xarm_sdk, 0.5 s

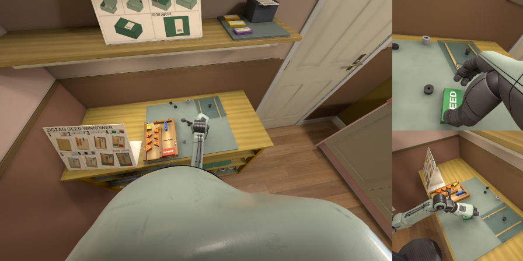R 606 -214 72, 27 17 -95, 65 -75 5, 68, tips 19 12 148, 30 99 150, 8 100 150, -13 48 80. Base. Head -20 57. Camera 96 -24 831, 52 -19 -84, -34 -94 0
arm.set_servo_cartesian([605.7, -213.9, 72.4, 176.9, -18.5, 41.9])
arm.set_gripper_position(505)
arm.move_thumb(18.9, 12.2, 148.3)
arm.move_index(30.4, 99.3, 150.1)
arm.move_middle(7.6, 100.2, 149.9)
arm.move_ring(-13.3, 48.3, 79.6)
base.move(0.0, 0.0, 0.0)
head.move(-20.1, 56.7)

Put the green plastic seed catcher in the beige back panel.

arm.set_servo_cartesian([608.6, -216.3, 71.3, 177.9, -12.6, 76.1])
arm.set_gripper_position(504)
arm.move_thumb(19.0, 12.3, 148.3)
arm.move_index(30.4, 98.7, 150.2)
arm.move_ring(-13.3, 48.5, 79.7)
base.move(-0.1, 0.0, 0.0)
